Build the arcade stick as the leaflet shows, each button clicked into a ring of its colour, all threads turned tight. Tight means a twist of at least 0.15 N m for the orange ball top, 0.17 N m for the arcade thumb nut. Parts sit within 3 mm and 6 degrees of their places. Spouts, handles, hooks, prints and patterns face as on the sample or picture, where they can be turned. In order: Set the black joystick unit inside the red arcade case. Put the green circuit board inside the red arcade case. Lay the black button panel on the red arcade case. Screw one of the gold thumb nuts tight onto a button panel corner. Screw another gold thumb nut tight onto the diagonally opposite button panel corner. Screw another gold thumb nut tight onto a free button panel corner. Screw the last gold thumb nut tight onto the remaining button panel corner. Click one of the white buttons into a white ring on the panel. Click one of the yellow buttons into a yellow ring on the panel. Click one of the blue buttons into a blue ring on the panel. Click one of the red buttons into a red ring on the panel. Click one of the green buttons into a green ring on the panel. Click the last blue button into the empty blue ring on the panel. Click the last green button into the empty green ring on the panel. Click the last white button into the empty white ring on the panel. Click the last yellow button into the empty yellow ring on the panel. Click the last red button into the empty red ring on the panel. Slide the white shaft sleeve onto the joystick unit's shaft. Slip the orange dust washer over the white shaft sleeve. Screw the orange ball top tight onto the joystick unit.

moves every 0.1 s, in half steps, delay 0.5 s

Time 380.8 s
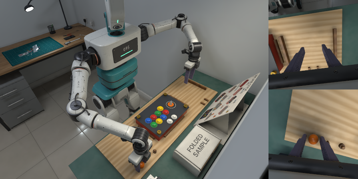C542 R503717341500600500560500580039e435638370 L596695484500600500571500571060e585612556

hold
hold
R500484500
R500464500
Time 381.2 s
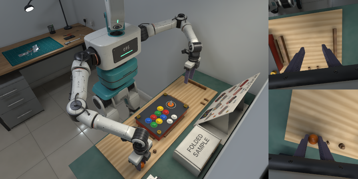C542 R503717341499600500560501580033e435638370 L596695484500600500571500571060e585612556

R504436504
R508420516502498500500
R526434546502490500500
R543462576500480500500
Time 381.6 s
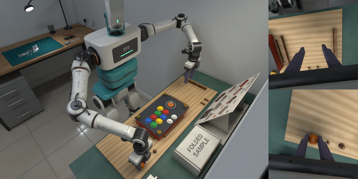C542 R503717341500600500560501580033e435638370 L596695484500600500571500571060e585612556

R553480590500476502500
R553486594502476500500
R553486594502476500500
R553486594500476500500
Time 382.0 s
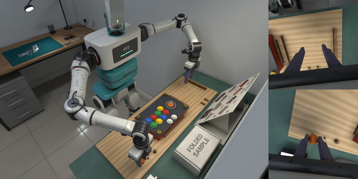C542 R506702345500600500558500582033e434632369 L596695484500600500571500571060e585612556

R553486594500476500500
R555488594502476500500
R555486594502476500500
R553486594500476500500
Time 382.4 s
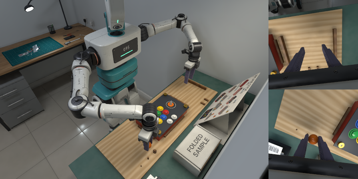C542 R516698363500600500544500590033e442632370 L596695484500600500571500571060e585612556

R553486594500476498500
R553488592502476498500
R553486592502476500500
R555486592500476500500
